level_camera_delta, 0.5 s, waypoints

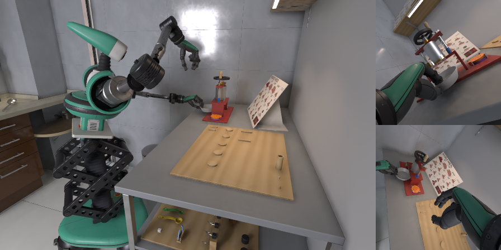R 9 96 1099, 5 100 2, 89 -6 46, 27, tips 14 26 124, 24 68 125, 7 68 125, -10 40 66, -22 39 60. L 94 404 1468, 73 66 -18, -65 75 13, 0, tips 16 -38 124, 24 -52 125, 7 -54 125, -10 -43 56, -22 -42 51. Base. Camera 447, 0 35 94, 100 0 0

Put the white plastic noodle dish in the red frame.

R500500500500500500499t500501500m500500500r500500500l500500500 L554501482500500500499t503484494i498507497m499508496r500501500l501500500 B500500500
